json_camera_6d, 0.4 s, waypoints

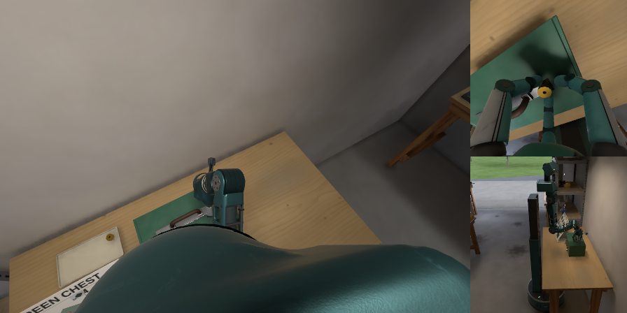R -75 157 736, 1 54 84, 86 43 -28, 30, tips 0 -21 151, 18 10 150, -25 15 154. Base. Head -26 57. Camera 876, 0 -54 -84
{"arm": {"position": [-0.075, 0.157, 0.736], "rotation": [0.516, -0.721, 0.463, 0.857, 0.431, -0.284], "gripper": 0.030, "thumb": [0.000, -0.021, 0.151], "index": [0.018, 0.010, 0.150], "middle": [-0.025, 0.015, 0.154]}, "base": [0.000, 0.000, 0.000], "head": [-0.447, 1.001]}

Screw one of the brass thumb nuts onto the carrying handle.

{"arm": {"position": [-0.081, 0.180, 0.721], "rotation": [0.514, -0.722, 0.462, 0.858, 0.433, -0.278], "gripper": 0.012, "thumb": [0.000, -0.020, 0.151], "index": [0.017, 0.010, 0.150], "middle": [-0.015, 0.009, 0.150]}, "base": [0.000, 0.000, 0.000], "head": [-0.447, 1.001]}
